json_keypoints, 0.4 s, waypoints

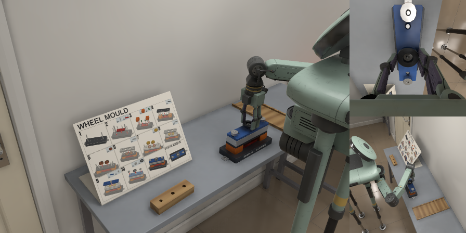R 524 -102 135, 0 0 -100, -100 0 0, 50. Base. Camera -223 896 865, 67 -54 -50, -62 -78 0
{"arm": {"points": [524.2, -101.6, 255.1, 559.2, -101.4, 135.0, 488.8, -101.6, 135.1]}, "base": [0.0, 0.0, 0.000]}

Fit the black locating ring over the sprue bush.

{"arm": {"points": [524.0, -102.1, 250.1, 555.0, -102.0, 130.1, 492.8, -102.1, 130.2]}, "base": [0.1, 0.0, 0.000]}
